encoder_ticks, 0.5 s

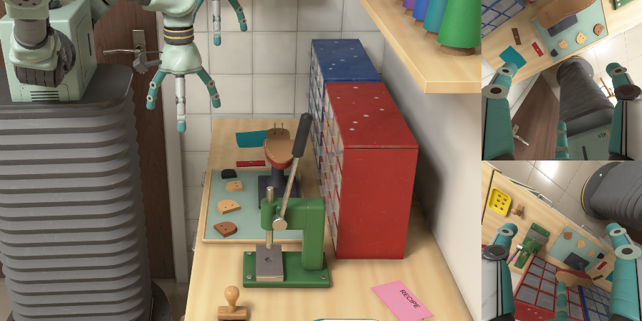R joints -10 133 12 113 -76 87 90, 373 -384 380, 0 0 -100, 0 100 0, 142, tips 0 -82 147, 71 41 147, -71 41 147. L joints 130 4 -103 77 -86 111 -58, 453 -40 454, 0 0 -100, 0 -100 0, 142, tips 0 82 147, 71 -41 147, -71 -41 147. Torso joints 373. Base. Camera 437 -1581 868, 4 89 -46, 100 -5 -1
1933,3558,2180,3337,1181,3037,3077,142,0,-82,147,71,41,147,-71,41,147,3526,2091,879,2920,1073,3317,1393,142,0,82,147,71,-41,147,-71,-41,147,373,0,0,2048

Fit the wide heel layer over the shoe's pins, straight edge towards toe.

1932,3571,2194,3348,1187,3035,3095,142,0,-82,147,71,41,147,-71,41,147,3528,2114,882,2944,1073,3311,1398,142,0,82,147,71,-41,147,-71,-41,147,373,13,-69,1996
